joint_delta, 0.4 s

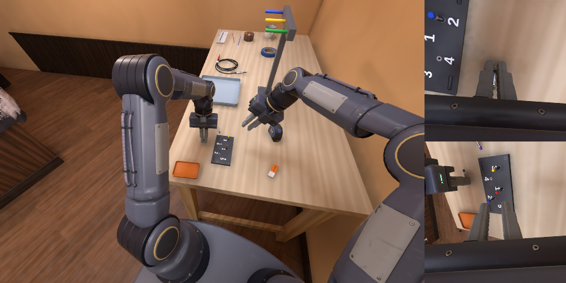R joints -22 45 9 71 4 64 18, 504 99 152, -9 49 -87, 15 -86 -50, 16. L joints -4 38 -15 87 -8 68 17, 467 266 24, -24 -9 -97, -35 94 0, 5. Torso joints 419. Camera 43 32 626, 56 26 -79, 41 -91 0

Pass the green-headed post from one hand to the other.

R500500500501500500500500 L507448524485507550430495
